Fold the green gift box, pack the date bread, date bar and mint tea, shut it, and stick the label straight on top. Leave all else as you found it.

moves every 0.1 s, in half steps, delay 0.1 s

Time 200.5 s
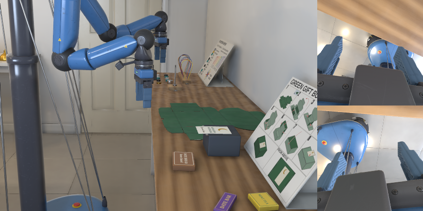C515 R489590587500600500529500404094e414552605 L505578772500600500529500404094e438538732

hold
R510498513 L495500484
R524494535500500497460 L488504461500500497460
R538492554502500493460 L480508437501500494460
R548490571504500492460 L475508416502500493460
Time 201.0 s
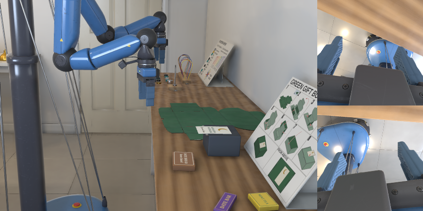C515 R493589592501600500529500404094e416552604 L503579767502600500530500404094e436540729

R556488581504500492500 L469510406502500493500
R559486586503500490460 L468512401502500493500
R559486586503500490460 L468512401501500494460
R557488580504500492464 L468512401501500494460
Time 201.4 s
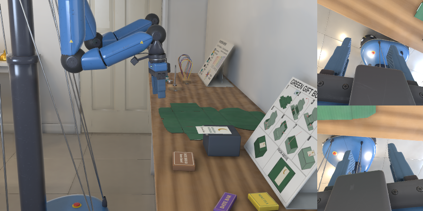C515 R506587610508600502529499404054e424553602 L496581745507600503530501404058e423548717

R549490568504500492500 L468512404501500494500
R537490552505500494500 L470512410501500494500
R522492533 L476508421501500494500
R510496513500500497500 L482504439499500496500
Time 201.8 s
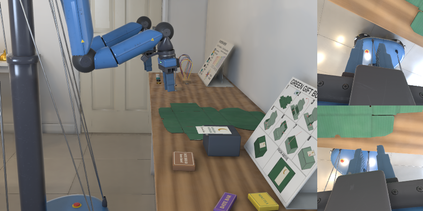C515 R515585624513599504529500404025e434553604 L489584725511599504530501405025e410552709

L488504461
L496502485499500498500
hold
hold
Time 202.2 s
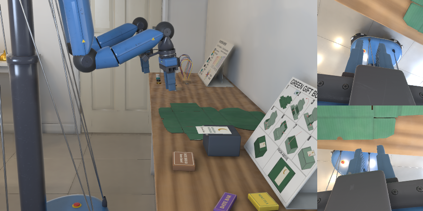C515 R516584625514599504529500404025e435553604 L487584718514599504530500405025e404553706

hold
hold
B503500497
B509499489
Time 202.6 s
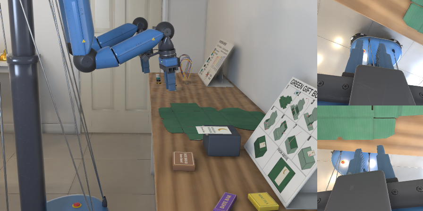C515 R516584625514599504529500404025e435553604 L487584718513599504530500405025e405553707

B517498480
B524496472
B529496466
B531495464
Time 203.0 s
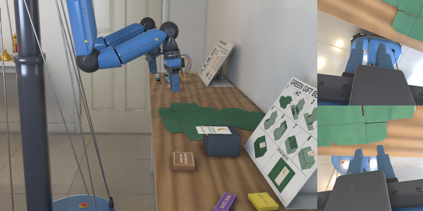C515 R522584618514599503522500403025e439553603 L500584712514599503523499403025e414553707

B529496466
B525496471
B518498478
B509499487
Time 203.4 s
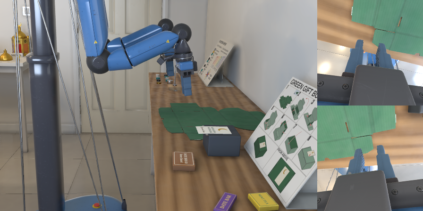C515 R532585606514599502513500401025e447553600 L519585703514599502513500401025e434553706

hold
hold
hold
hold
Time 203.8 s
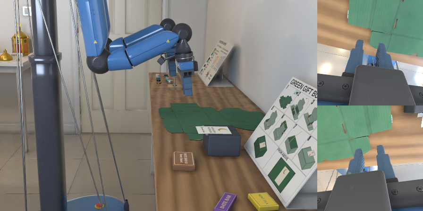C515 R531584605514599501511500401025e448553599 L520584701514599501512500401025e437553705

hold
hold
L500500500
hold
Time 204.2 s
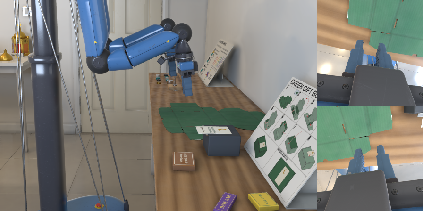C515 R532585605514599501511500401025e448553599 L521585701514599501512500401025e437553705

hold
hold
R500504500 L500504500
R502516499e500516500 L502516499e500516500
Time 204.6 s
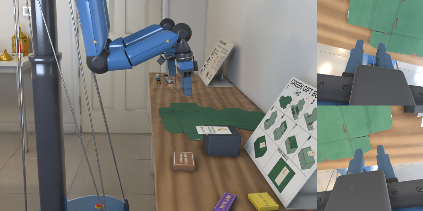C515 R531584605514599501511500401025e448553599 L520584702514599501512500401025e437553705

R500532500e500534500 L500532500e500534500
R500542500e500542500 L500542500e500542500
R500540500e500540500 L500540500e500540500
R500530500e503536500 L500530500e503534500
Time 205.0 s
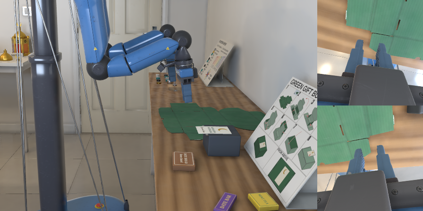C515 R532592605514599501511500401025e448559599 L520592701514599501512500401025e437559705

Re503520500 Le503520500
hold
hold
hold
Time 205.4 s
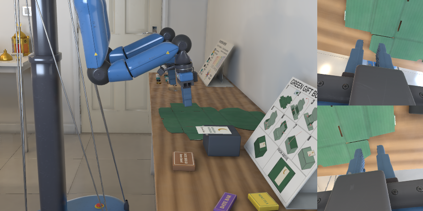C515 R532595605514599501511500401025e448563599 L521595701514599501512500401025e437563705

hold
R519502518500500503475 L524502512500500503474
R539504538 L551506524499500506500
R557506552500500503500 L572512533499500506500
R566510561500500503500 L583516538499500506500
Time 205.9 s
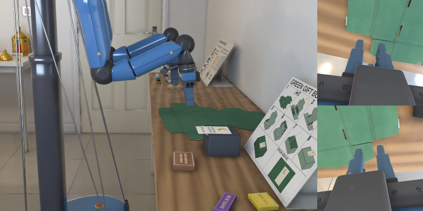C515 R536595609513599501511500401025e453563600 L526595704512599501512500401025e443562706

R568514564500500503500 L587524540499500506500
R568518564500500503500 L584532539499500506500
R568524561501500502500 L576542535501500504500
R566530558502500503500 L570554530501500504500
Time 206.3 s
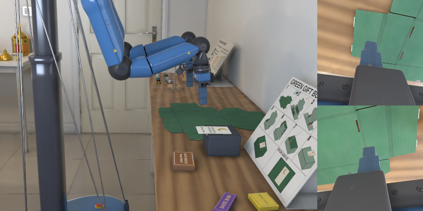C515 R551599623510600500511499401000e469559605 L545601712507600500512499401000e462557708

R564542555 L557566522501500504500
R560554550500500503500 L543572518501500504500
R549562538 L527564510499500506500
R538564527501500502500 L512548503
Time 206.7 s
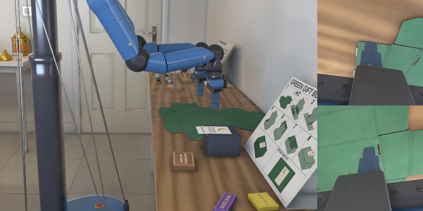C515 R565608635507600500511500401000e484551612 L558615718502600500512500401000e477549710

R522558516501500502500 L503524500500500500500
R510544507501498502500 L499506498500500500500
R503530500
R500518497500500500500
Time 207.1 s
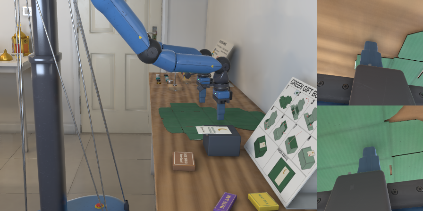C515 R571621639505600501512500401000e494544616 L560622719500600500512500401000e482545711

R499512498
R500508500
R500508500
R500508500
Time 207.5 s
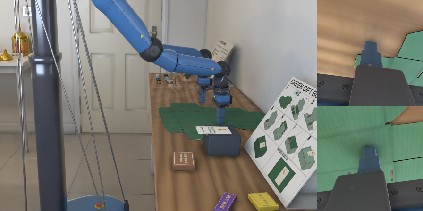C515 R571624639504600501512500401000e495543616 L559622718500600500512500401000e482546711

hold
hold
hold
hold
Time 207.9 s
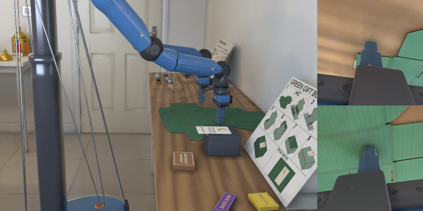C515 R571624639505600501512500401000e496543616 L559622718500600500512500401000e482546711

hold
L503500500
hold
hold
R500508500
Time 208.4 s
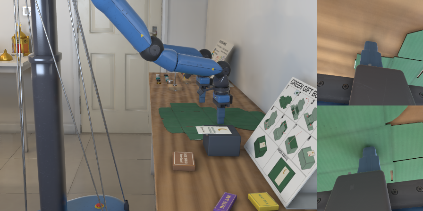C515 R571624639504600500512500401000e496543616 L559622718500600500512500401000e482545711

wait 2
R498508504
R497508510
R493508520500500503500
R486508531501500504500
R484508535501500504500
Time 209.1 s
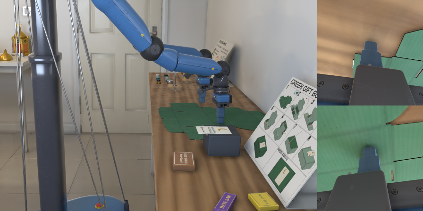C515 R571624641504600500512500401000e496542617 L560622718500600500512500401000e482545711

R482508536499500506500
R483508538
R485508534
R488508527
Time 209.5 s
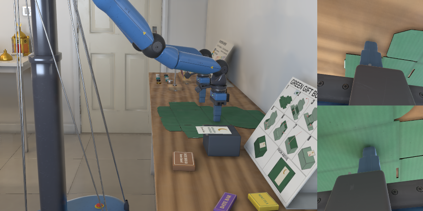C515 R568624647501600500512500401000e497540621 L560622718500600500512500401000e482545711

R492508516
hold
hold
hold
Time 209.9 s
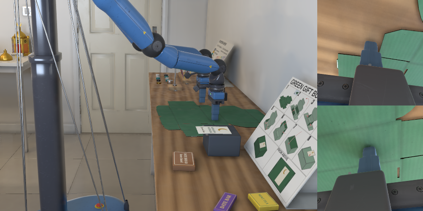C515 R567624652501600500512499401000e497540623 L560622718500600500512500401000e482545711

L504504499
L509508498500502500500
L507510500
L503512500
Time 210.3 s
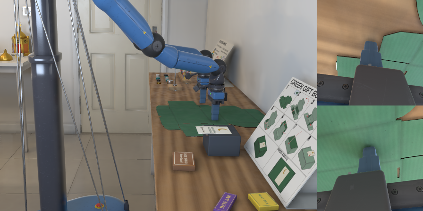C515 R567624652501600500512500401000e497540623 L561623718500600500511500401000e483544711

L500512500
L500508500
L500508500
L500508500
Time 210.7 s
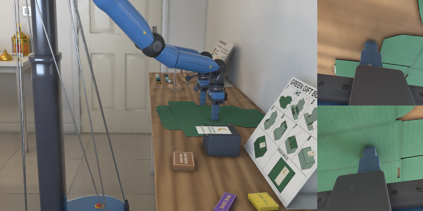C515 R567624652501600500512500401000e497540623 L561625718500600500511500401000e484544711

hold
hold
L501506492
L502504483
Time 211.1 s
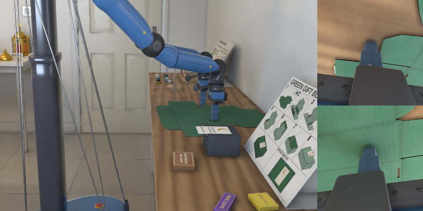C515 R567624652501600500512500401000e497540623 L561625718500600500511500401000e485543711

L503504480
L501504484
L502504486
L502502486
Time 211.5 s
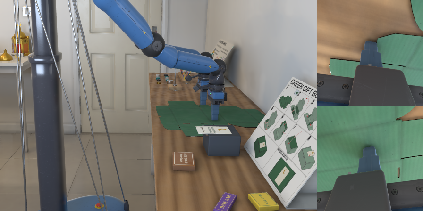C515 R567624652501600500512499401000e497540623 L561625716500600501511501401000e485543710

L501498484
L502490486
R500510500 L503480488
L502474486
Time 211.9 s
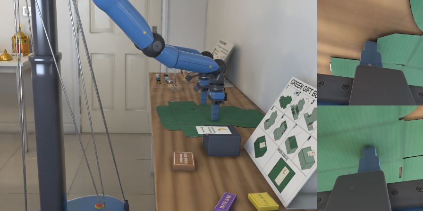C515 R567624652500600500512499401000e497540623 L561623714500600501511501401000e484544709

L501470482
L503470478
L504470472
L504472465
